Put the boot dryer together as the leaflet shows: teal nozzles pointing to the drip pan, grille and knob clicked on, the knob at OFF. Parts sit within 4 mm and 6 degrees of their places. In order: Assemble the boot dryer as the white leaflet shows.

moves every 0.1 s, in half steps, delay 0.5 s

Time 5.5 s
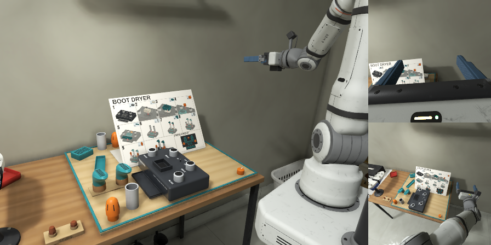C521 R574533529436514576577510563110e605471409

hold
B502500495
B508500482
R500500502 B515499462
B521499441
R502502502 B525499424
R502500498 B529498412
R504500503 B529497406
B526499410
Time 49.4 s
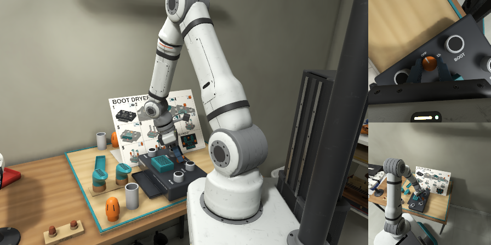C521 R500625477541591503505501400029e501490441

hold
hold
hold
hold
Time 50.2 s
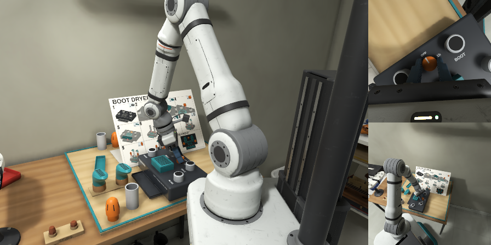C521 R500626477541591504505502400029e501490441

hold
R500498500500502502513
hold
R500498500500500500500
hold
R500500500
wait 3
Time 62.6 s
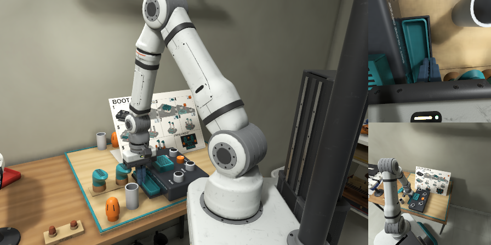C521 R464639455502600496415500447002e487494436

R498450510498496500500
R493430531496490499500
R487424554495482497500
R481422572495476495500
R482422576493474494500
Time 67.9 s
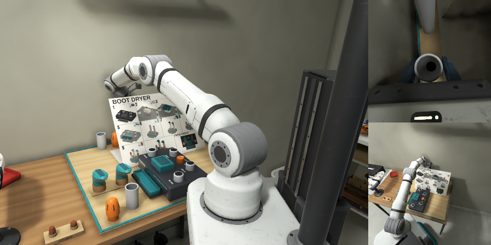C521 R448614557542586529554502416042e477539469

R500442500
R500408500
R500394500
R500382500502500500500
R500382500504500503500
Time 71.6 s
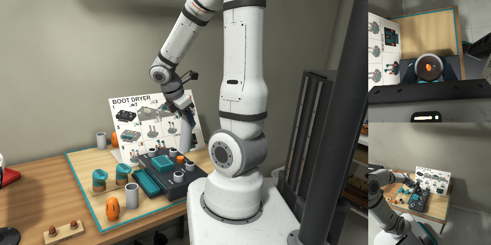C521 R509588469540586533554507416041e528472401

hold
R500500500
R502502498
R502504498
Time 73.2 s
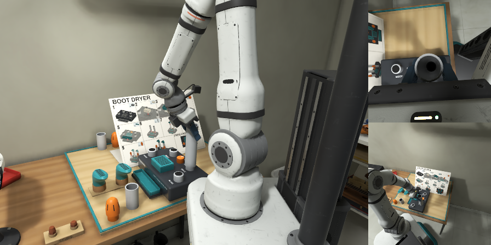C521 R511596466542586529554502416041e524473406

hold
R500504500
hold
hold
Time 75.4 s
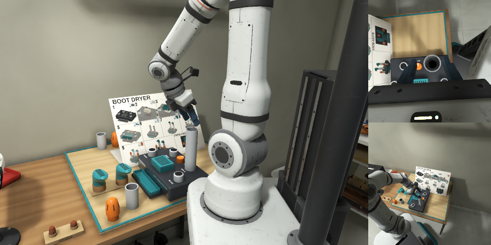C521 R509579466542586530554502416053e533471395

R457484609503500496500
R456484611503500496500
R457484609505500497500
R457482607505500497500
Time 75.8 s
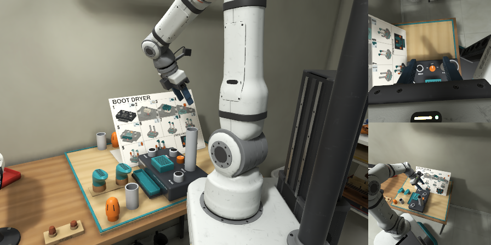C521 R501566486544585529554501416053e525473406

R459482608
R459484610503498496500
R459486610505498497500
R457490609505500497500
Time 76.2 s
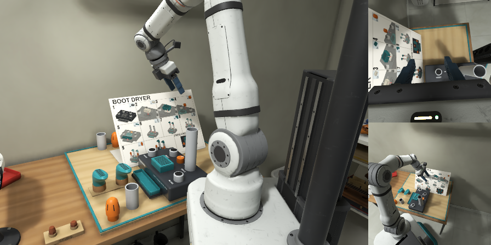C521 R493562508546583530554501416059e514478422

R457496607503500496500
R457514607503500496500
R460532602
R465558589505498497500
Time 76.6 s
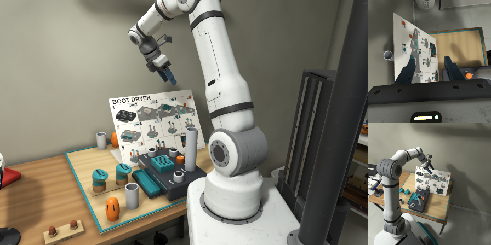C521 R485558530548582532554501416059e505487439

R472578576
R477596561
R482604549502500498500
R491606535
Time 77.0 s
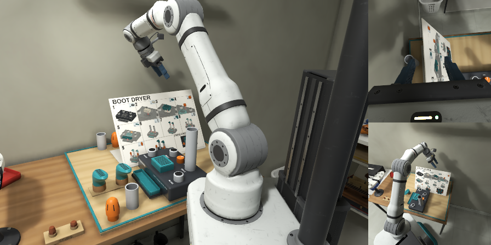C521 R477558552550580533554501416059e495505457

R495602523502500498500
R501584515
R504564509
R504536503
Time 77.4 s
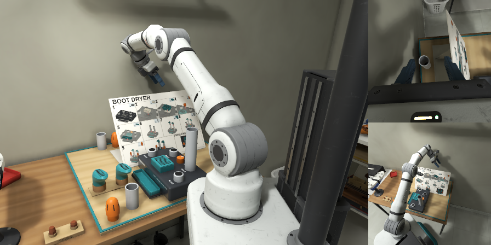C521 R472575567551579534554501416059e489524469

hold
hold
hold
R507518504
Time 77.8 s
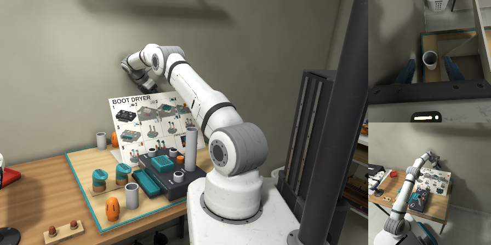C521 R471594572552578534554502416059e487533473

R517536508
R522552511500500498500
R522550513
R516544510
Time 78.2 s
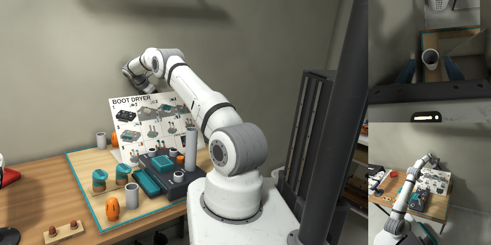C521 R471597572551578535554502416059e487533473

R512534509
R507518506
hold
hold
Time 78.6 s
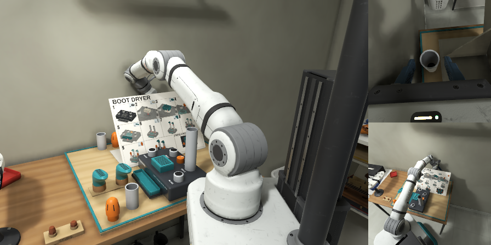C521 R474603573552578535554502416059e488535475

R500500498500500500471
hold
hold
hold
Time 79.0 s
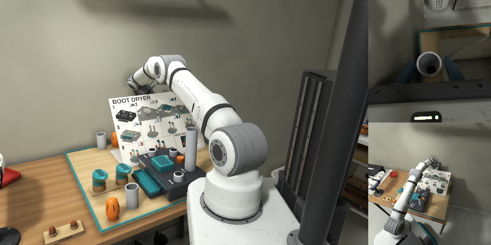C521 R477610575552578535554502416059e489539477

hold
hold
hold
hold
R500474500
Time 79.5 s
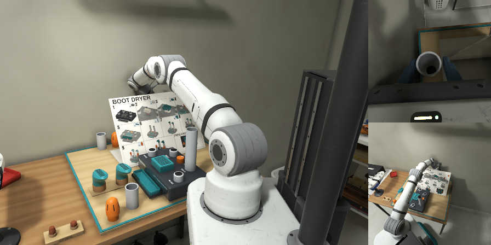C521 R477611575552578535554502416048e489539476

R500446500
R500414500
R500400498
R496390497500498500500
R494388491500494500500
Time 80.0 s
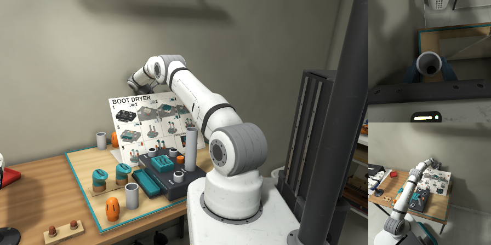C521 R477610575552578535554502416041e489538476

R489388483500486500500
R484390478500478500500
R481392474500472500500
R478394469500468500500
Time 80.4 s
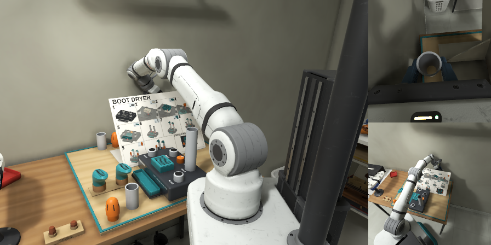C521 R477593575552578535554502416041e490531474

R475396464500466500500
R474398460500464502500
R477402454500466502500
R481406445498470500500
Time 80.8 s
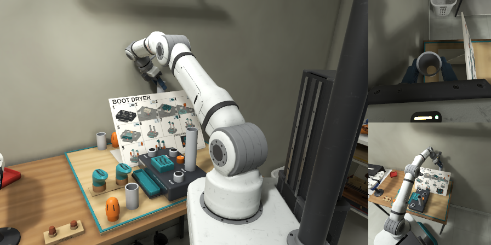C521 R475573572549578540562502421041e492520468

R490424430498476500500
R501446418500484500500
R519482410500492500500
R532516407
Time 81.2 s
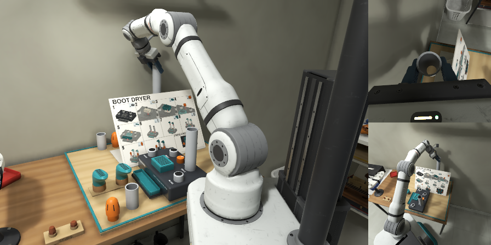C521 R469549564536578552581502441041e497500453

R540544408
R541554411
R544562417
R542572425
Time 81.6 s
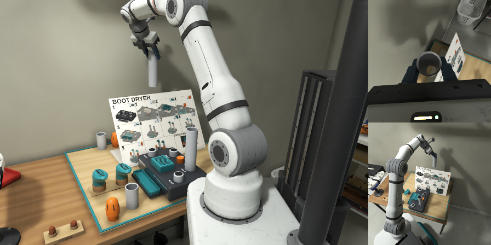C521 R467535549528578557589502454041e504487437

R539578429
R538578428500500500500
R538576428
R539576431
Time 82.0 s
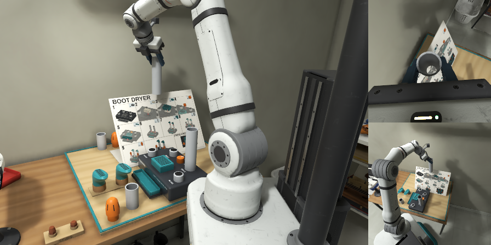C521 R475544530528578557589502454041e513478423

R539578431
R537578432
R534574436
R530568443
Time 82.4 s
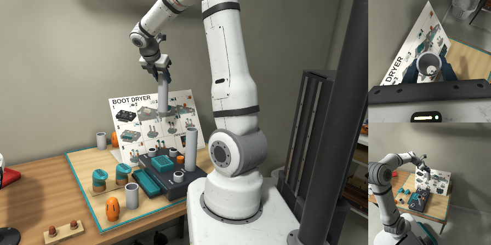C521 R482560515527578557589502454041e518475415

R521556457
R514544472
R507526487
hold
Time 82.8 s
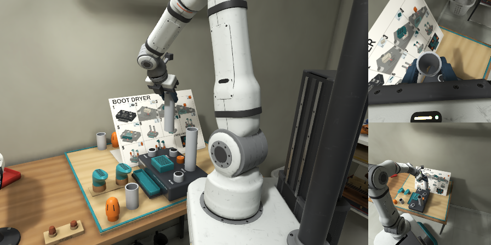C521 R490576501527578557589502454041e520474411

hold
hold
hold
hold
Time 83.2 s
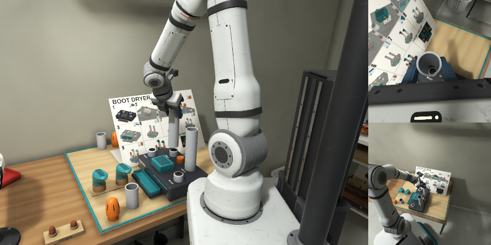C521 R493587493527578556589502454041e519474411

R498502500502500500500
R498506500
R498510500
R500510500
R500510500
R500512500
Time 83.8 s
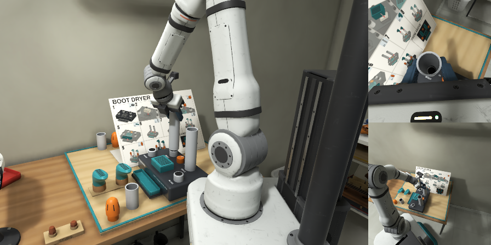C521 R494588493527578556589502454041e519474412

R500512500
R500512502
R500510502502500500500
R500512502
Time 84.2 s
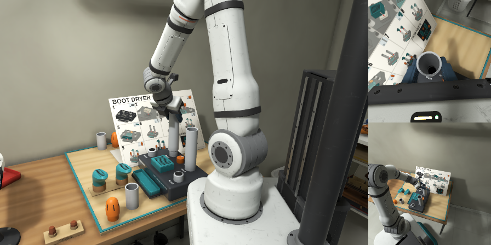C521 R493590493527578557589502454041e517475413

R500512502
R500512502
R500510502
R500510502
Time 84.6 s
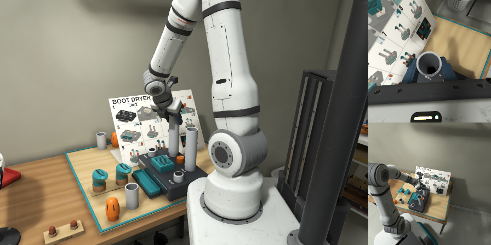C521 R493592493528578556589502454041e516475415

hold
hold
hold
R500502500500500500512
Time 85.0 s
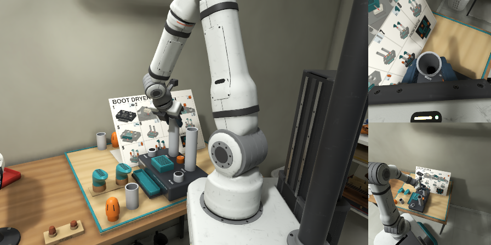C521 R493595492528578556589502454041e514476417

R500500500
hold
hold
hold
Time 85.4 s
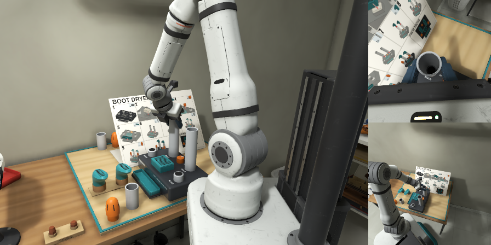C521 R493596492528578556589502454041e514476417

hold
hold
hold
R497478495
R490452488500498500500
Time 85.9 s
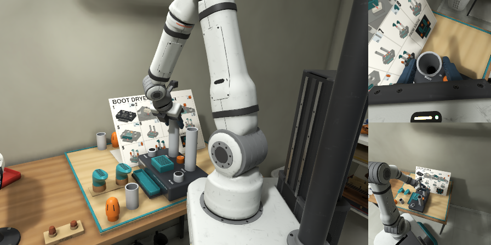C521 R493596492528578556589502454053e514477417

R477428473498490502500
R463422460496482501500
R449436451493472503500
R440460446491466502500
R439494448491462502500
R445524452492462500515
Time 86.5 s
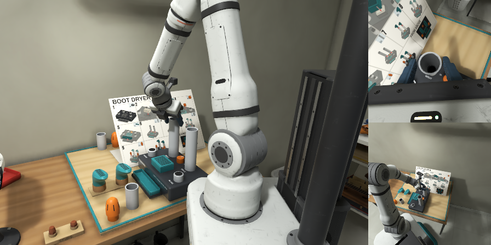C521 R492591492527578557589502455053e516475414

R450546455492462500500
R453552460490462500500
R459554461490462500500
R459554463492462500500
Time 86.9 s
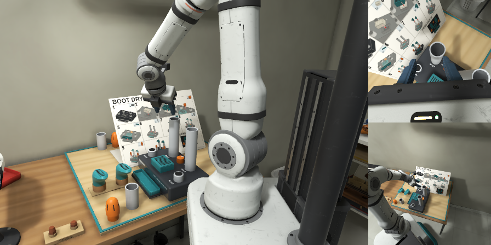C521 R481578481514581558597502474053e527472400

R459554461492462500500
R456556458490462500500
R456556456490462498500
R452558455492462498500
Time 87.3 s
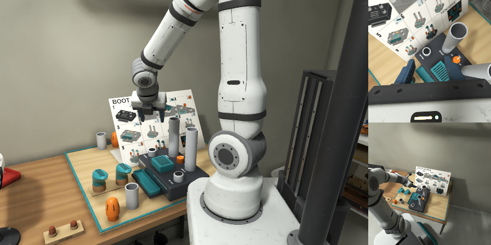C521 R472585473501583555600501498065e525472401

R451560453492464498500
R453560453492468498500
R460554465496478499500
R474546480498486500500
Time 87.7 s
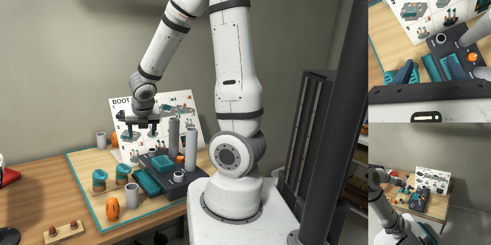C521 R463597465487587548597501525068e518473404

R486528491
hold
hold
hold
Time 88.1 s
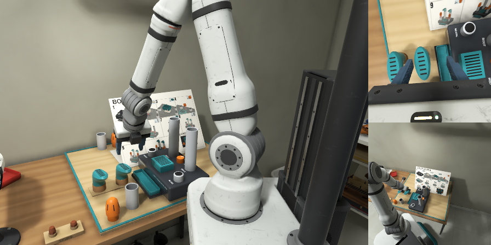C521 R453609456478589539588501548068e507477409

hold
hold
R500498502
hold
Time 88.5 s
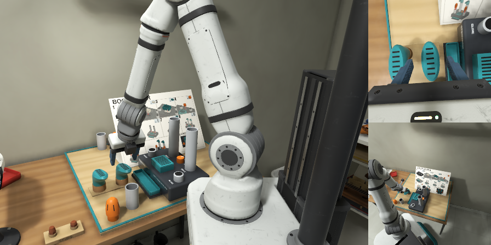C521 R449615453476590537585501553068e499480412

hold
hold
R499520506500498500500
R496540511
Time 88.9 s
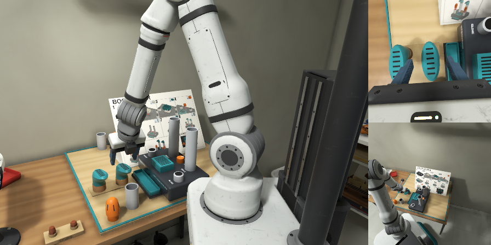C521 R449615453476590537585501553068e500480412

R491556514500498500500
R489556514
R494548511
R496536509
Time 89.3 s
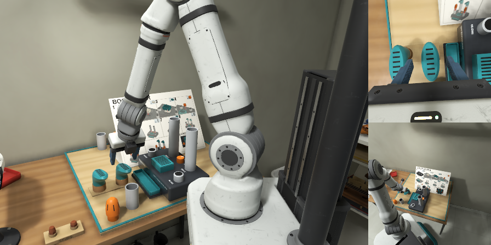C521 R449615453475590537585501553068e500480412

R497520504
hold
hold
R500498500500500500466
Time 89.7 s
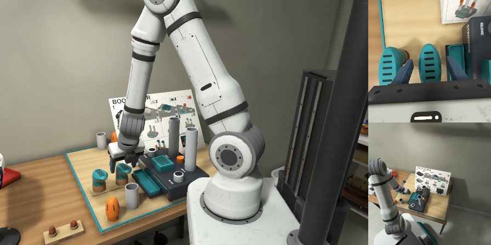C521 R448626456476590537584501554068e490485419

hold
hold
hold
hold
